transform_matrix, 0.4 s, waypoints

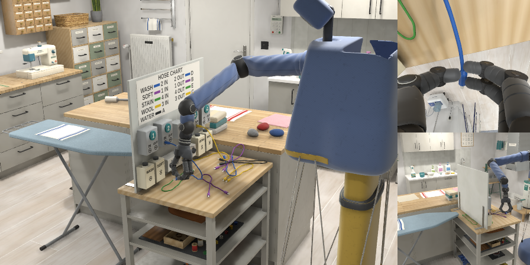R 737 97 130, 7 21 -98, -95 31 0, 5, tips 0 -17 159, 15 8 162, -15 13 161. Base. Camera -515 1993 1134, 49 -81 -32, -86 -51 -2
matrix: -0.305 -0.950 0.068 0.737 -0.926 0.313 0.209 0.097 -0.220 0.001 -0.975 0.130; gripper: 0.005; thumb: 0.000 -0.017 0.159; index: 0.015 0.008 0.162; middle: -0.015 0.013 0.161
base: 0.000 0.000 0.000

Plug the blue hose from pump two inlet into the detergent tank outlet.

matrix: -0.645 -0.747 0.161 0.762 -0.720 0.665 0.197 0.089 -0.254 0.012 -0.967 0.165; gripper: 0.000; thumb: 0.000 -0.012 0.157; index: 0.015 0.002 0.159; middle: -0.015 0.009 0.159
